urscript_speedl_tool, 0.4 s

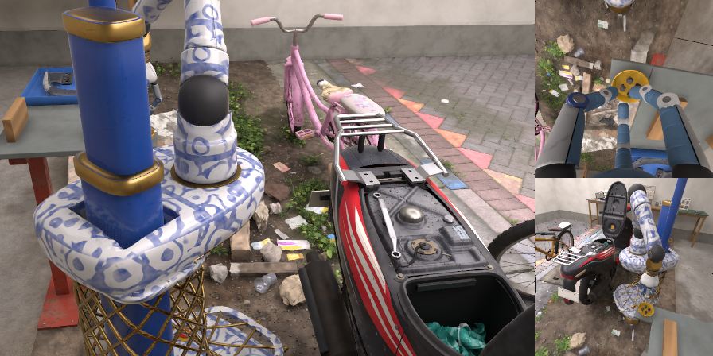R -348 598 1463, -1 100 2, -98 -2 18, 19, tips 0 -18 147, 15 9 147, -15 8 146. Base. Camera 705, 1 49 87, 100 -3 0

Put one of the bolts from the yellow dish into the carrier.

speedl(in_tool([0.006, 0.046, 0.099, 0.04, 0.05, -0.19]), a=5)
rq_move(219)
set_thumb([0.000, 0.000, 0.000])
set_index([0.000, 0.000, 0.000])
set_middle([0.000, 0.000, 0.000])
set_base([0.000, 0.000, 0.000])
